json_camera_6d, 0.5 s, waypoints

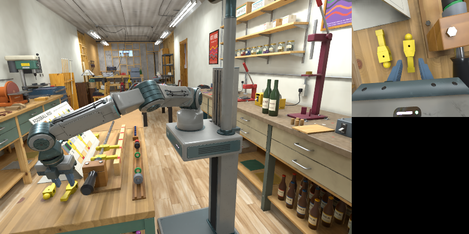R -408 243 730, -1 82 57, 100 -5 8, 38. Base. Camera 457, -3 -97 -25
{"arm": {"position": [-0.408, 0.243, 0.730], "rotation": [-0.094, -0.568, 0.818, 0.995, -0.046, 0.083], "gripper": 0.038}, "base": [0.000, 0.000, 0.000]}

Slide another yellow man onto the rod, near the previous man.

{"arm": {"position": [-0.408, 0.287, 0.742], "rotation": [-0.097, -0.566, 0.819, 0.995, -0.047, 0.086], "gripper": 0.038}, "base": [0.000, 0.000, 0.000]}
